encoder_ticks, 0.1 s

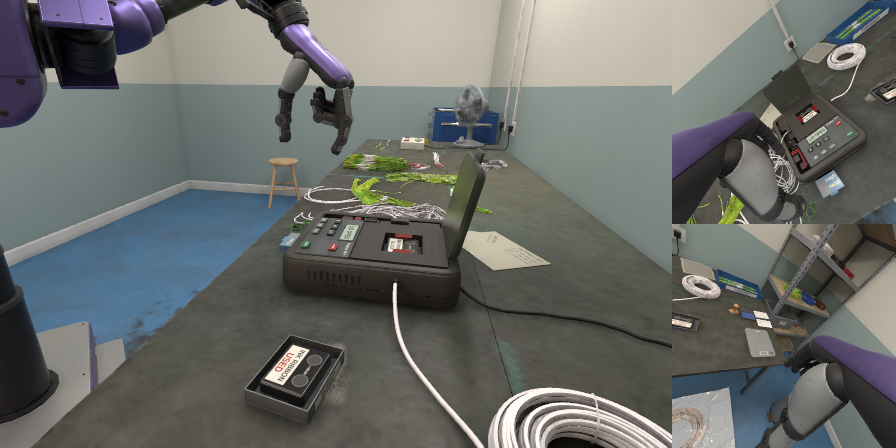R joints 105 16 -84 113 65 -98 94, 662 29 307, 0 0 -100, 100 0 0, 168, tips 26 -19 216, 37 182 218, 7 183 219, -22 184 213, -49 181 180. L joints 43 125 -44 129 86 -62 68, 439 759 264, -13 -13 -98, -69 -70 19, 65, tips 26 -19 218, 26 -145 220, 11 -76 129, -18 -71 116, -38 -68 104. Torso joints 404. Camera 1217 329 379, -79 51 -35, 54 84 1
3239,2231,1088,3333,2787,935,3115,168,26,-19,216,37,182,218,7,183,219,-22,184,213,-49,181,180,2540,3465,1551,3518,3026,1346,2819,65,26,-19,218,26,-145,220,11,-76,129,-18,-71,116,-38,-68,104,404

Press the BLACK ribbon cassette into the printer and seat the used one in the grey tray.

done
